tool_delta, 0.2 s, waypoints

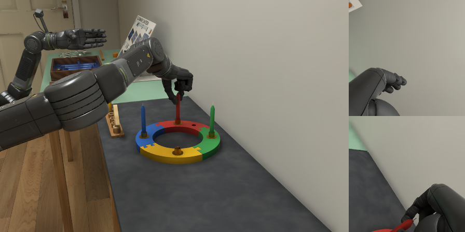R 9 350 1000, 14 98 16, 64 -21 74, 2, tips 15 35 124, 16 58 125, 7 45 62, -10 43 56, -22 42 51. L -301 183 1205, 72 -9 -69, -69 1 -72, 96, tips 15 12 123, 21 -106 124, 4 -106 125, -13 -107 122, -28 -104 102. Camera 1255, 0 38 93, 100 0 0

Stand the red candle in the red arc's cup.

R500499506500500500498t500507498i501494498m500500500r500500500l500500500 L500500500500500500500
